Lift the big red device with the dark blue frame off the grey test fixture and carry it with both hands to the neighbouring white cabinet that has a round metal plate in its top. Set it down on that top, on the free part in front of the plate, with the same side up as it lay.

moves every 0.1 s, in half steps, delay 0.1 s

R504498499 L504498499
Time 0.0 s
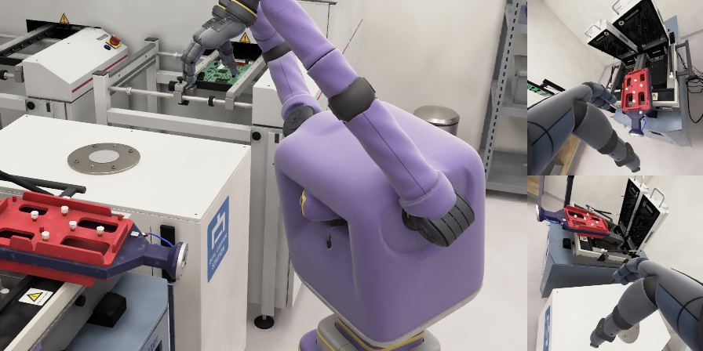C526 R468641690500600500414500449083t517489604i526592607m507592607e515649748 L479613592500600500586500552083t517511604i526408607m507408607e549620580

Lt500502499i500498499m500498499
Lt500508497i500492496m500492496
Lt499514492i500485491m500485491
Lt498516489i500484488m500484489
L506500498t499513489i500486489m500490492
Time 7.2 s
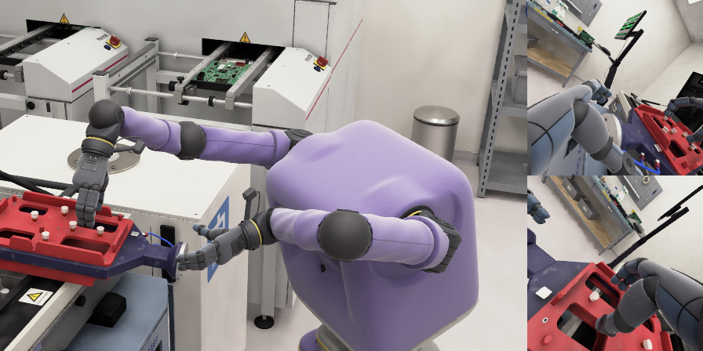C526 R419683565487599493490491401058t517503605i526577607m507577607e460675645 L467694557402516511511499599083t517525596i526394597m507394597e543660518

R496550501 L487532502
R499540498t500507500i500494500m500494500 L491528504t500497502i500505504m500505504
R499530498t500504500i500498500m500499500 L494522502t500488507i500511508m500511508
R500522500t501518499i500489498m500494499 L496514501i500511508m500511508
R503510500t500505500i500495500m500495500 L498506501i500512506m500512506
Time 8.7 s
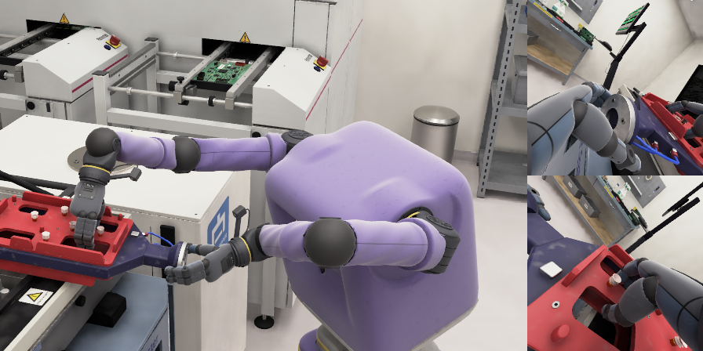C526 R416697564487599493490491401022t517522605i526560606m507560606e456685648 L463704557402516511511499599082t517512604i526415607m507415607e538666520

Rt500503499i500497499m500499499 Lt500492502i500506500m500503500
Rt501518494i500488495m500494497 Lt500475505i500518500m500510501
Rt503532486i500479489m500489495 Lt501459502i500529497m500515500
Rt504536482i500475487m500486495 Lt501457500i500531496m500516500
Rt504533484 L503498500i500531495
Rt504531485 Li500532495m500517499
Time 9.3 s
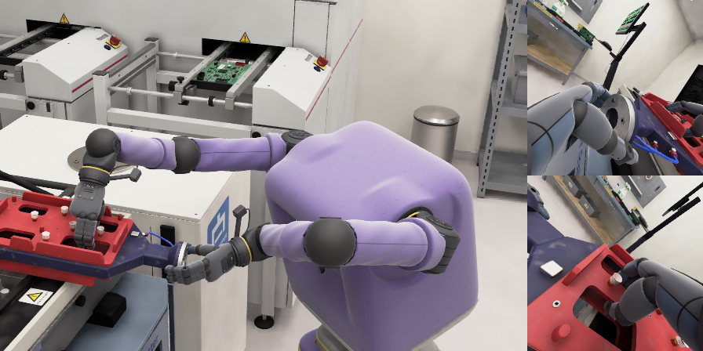C526 R416698564487599493490491401014t517527604i526557605m507557605e456686648 L463704557402516511511499599072t516504606i526417607m507417607e538666520

Lt502463499i500531495m500518499
R503492500500500500500
hold
R504492502500500500500
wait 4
R504490502
R504488502
hold
Lt503464500i500531496
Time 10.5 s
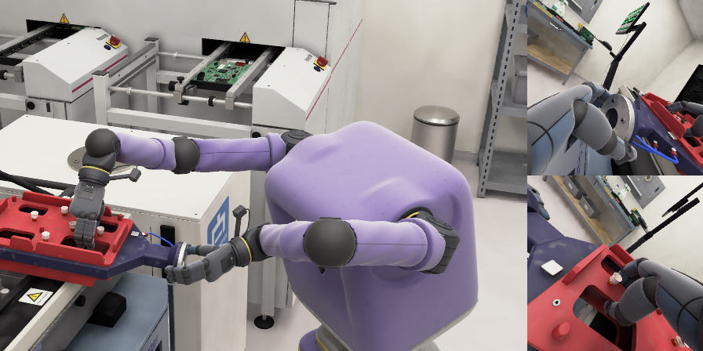C526 R416698564487599492491491401014t518527604i526557605m507557605e456686648 L463704557402516511511499599070t516502606i526417607m507417607e538666520

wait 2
R504476502 L503484500
R505462504 L503470500
R509448509 L506458505
R511436515 L507452512
R510434525 L508450521
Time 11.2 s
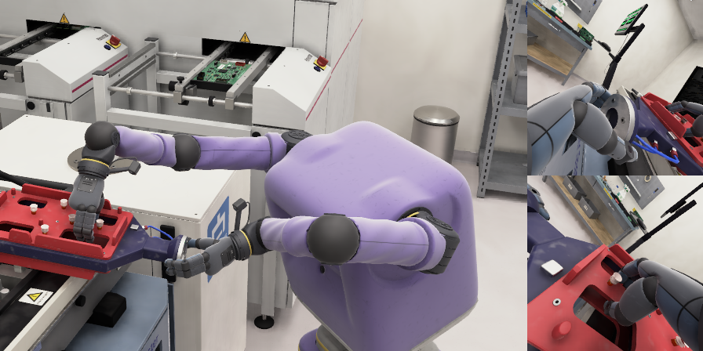C526 R416692565487599492491491401014t518527604i526557605m507557605e457683647 L463699558402516511511498599071t517503606i526417607m507417607e540663520

R512440531 L511452529
R511456532e501476512 L510462527
R509466523e503480510 L507474520
R507480512 L505486511
R505488504 L504496502
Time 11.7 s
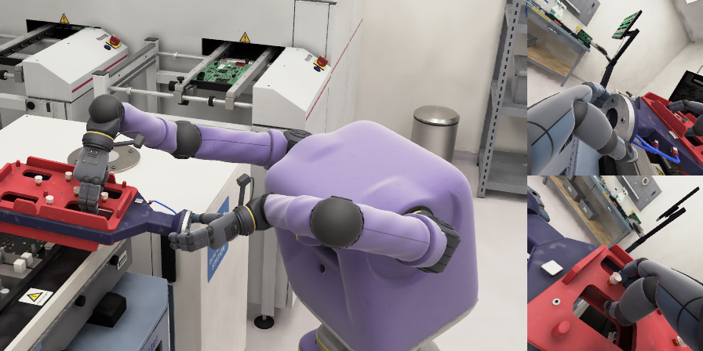C526 R418680571487599492491491401014t518527604i526557605m507557605e457676651 L464688564402516512511498599071t517503606i526417607m507417607e541657523

hold
hold
hold
Lt502464500i500532496
R504492502
R506494501
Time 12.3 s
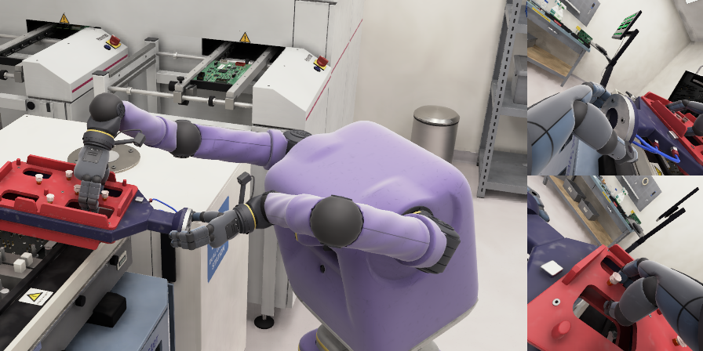C526 R418680571487599492491491401014t518527604i526557605m507557605e457676652 L464688564402516512511498599071t517503606i526417607m507417607e541657523

hold
hold
hold
R510488517500504500500t502531485i500475487m500486495 L506494508498502501500
R514486537500510500500 L509492519497508500500
R518482559499516498500 L510488530497514500500
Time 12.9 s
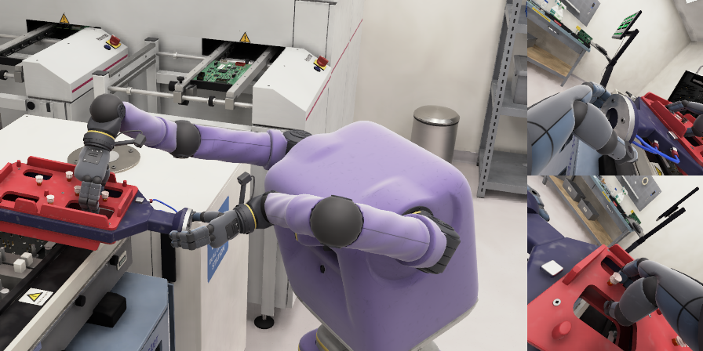C526 R418681572487599492490491401014t517527604i526557605m507557605e456677653 L465688565402516512512498599071t517503606i526417607m507417607e541657524

R522482571499518498500 L513486538497518500500
R525482586499522498500 L513484545497522500500
R528482596499526496500 L512484551499524498500e505488504
R530484602499526496500 L510486555499526498500
R530486602498526497500 L508488556497526500500
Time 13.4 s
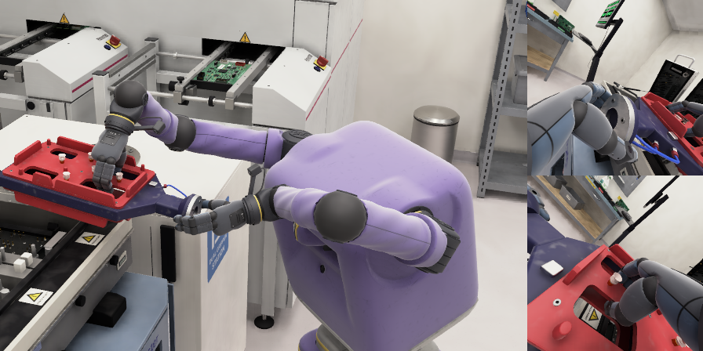C526 R423679593487599493470489405014t517527604i526557605m507557605e452682675 L467685576407518531531500595071t517504606i526417607m507417607e543654524

R530490599499526496500 L504490556496526498500
R529492598500526497500 L502492558496526498500
R530494599500526497500e523508590 L501494559497526500500
R530494599498526497500e529506588 L500496562497526500500
R530494599499526496500e535506586 L497496564496526498500
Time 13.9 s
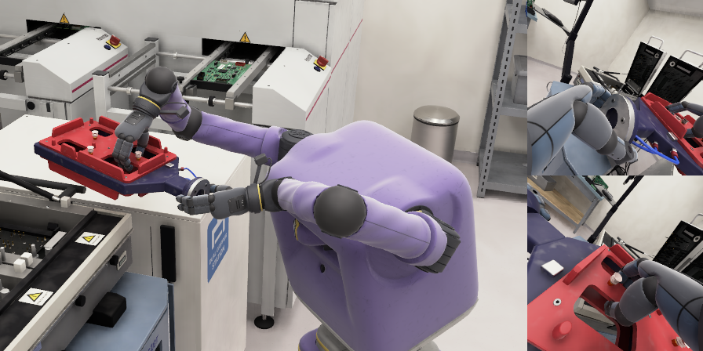C526 R430679621487599494446488417014t517527604i526557605m507557605e456685701 L468684593418521554555501583071t517504606i526417607m507417607e542653526

R530494599499526496500e541508584 L493494565496526498500
R529496598499526496500 L491496566497528500500
R529496598499526496500 L489496567497526500500t503465500e479508522
R529496598499526496500 L486496569498526497500e479502532
R527496599499526496500 L485494575496526498500
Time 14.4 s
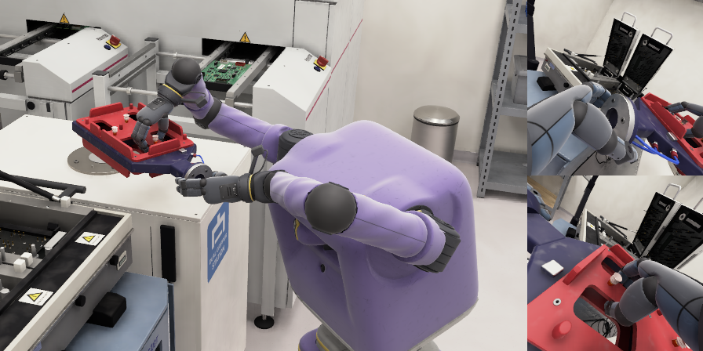C526 R437680650488599494425487435014t517527604i526557605m507557605e469687725 L466683612436524573576502566071t517504606i526417607m507417607e538654530

R526498597498526497500 L485498575497526500500
R528502596498526497500 L484504576497526500500
R527510594500526497500 L482510580497526500500e458548533
R527518594500524497500 L483520582498526501500e449578532
R525530588500522497500 L482532580500526500500e447596536
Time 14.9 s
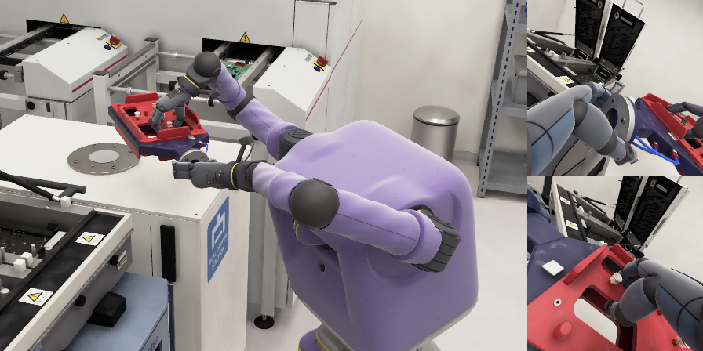C526 R443683678489599495410488457014t517527604i526557605m507557605e493689744 L462685633458528586590501543071t517504606i526418607m507418607e530659539

R524540584499522498500 L480542579500524500500e452606540
R522548578499522498500 L484550576500522503500e459610549
R520554572502520499500 L486560572500520503500e469612552
R519554563502516499500 L487558567502518503500e478600555
R517550557502514499500 L488556561502516503500e487586557
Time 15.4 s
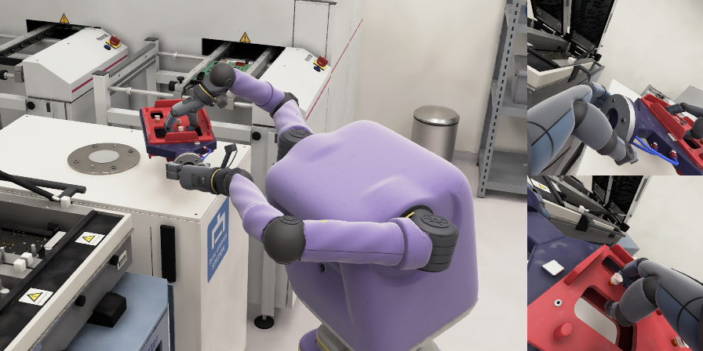C526 R449698701489599496403488479014t516528604i526557605m507557605e524693754 L457699653480529593598500521071t517504606i526418607m507418607e519686549

R513548545502510499500 L490552551500512503500e496578552
R510546530502506499500 L494550539500508503500e500572544
R508540514502504499500 L499546526501504502500e504560532
R505532504 L502540516e506552522
R504522499t504530486 L503528510e509544519
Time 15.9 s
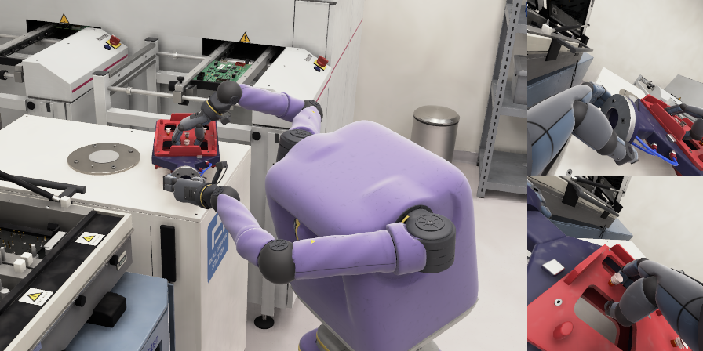C526 R452713713489599498401488491014t516527604i526557605m507557605e540699753 L454714664490529595599500510071t517504605i526418607m507418607e518705559

R502514496 L503520508e506536515
R501504494 Le504522512
hold
L505496506
hold
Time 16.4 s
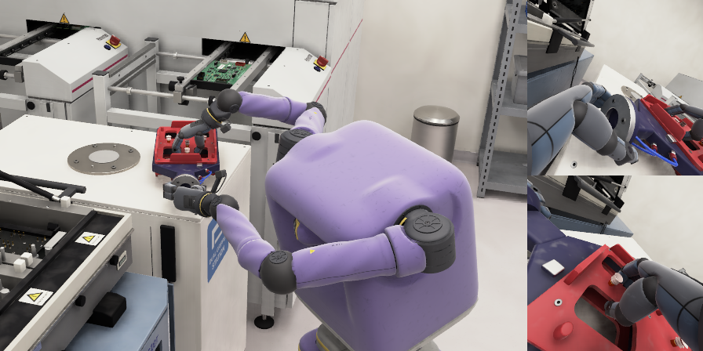C526 R452718714489599498401488491014t517527604i526557605m507557605e542700752 L454719665490529595599500510071t517504605i526418607m507418607e519711561

R504492495
R504496495 L503500508t502466500i500532495m500517499
R501500494 L505504506
R501502494 L504508505
R502502493 L504508505
R504502495 L505506506
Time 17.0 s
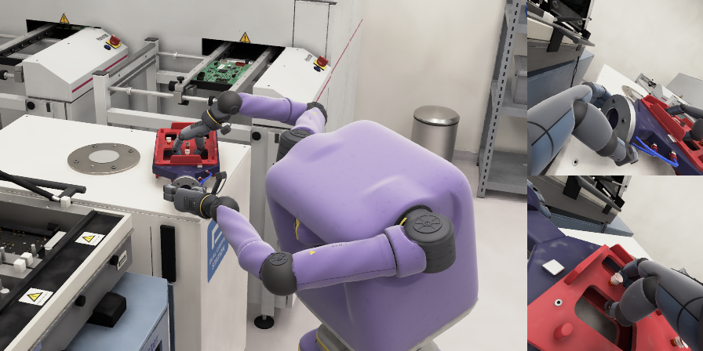C526 R452720714489599498401488491014t517527604i526557605m507557605e543700752 L454721665490529595599500510070t517504605i526419607m507419607e519713561

R502502496 L505506506
R502504496 L503506508
R502506496 L503504508
R502508496 L505504506e505522511
R503488498502498499500 L504496499500500500500e498498501
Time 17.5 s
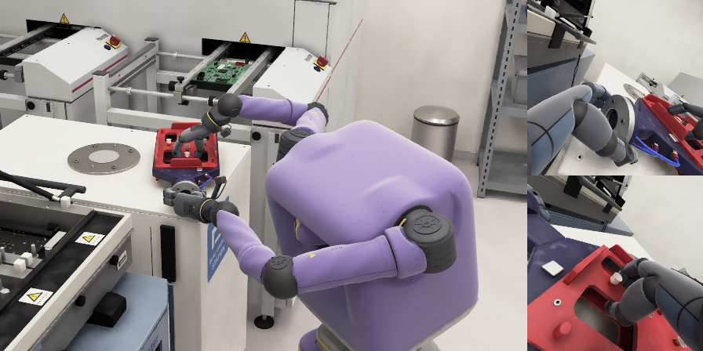C526 R452722714488599498401488491014t517528604i526557605m507557605e544700752 L454724665490529595599500511070t517504605i526419607m507419607e520715562

hold
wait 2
L503496500
hold
R502492496500498500500
R502494496
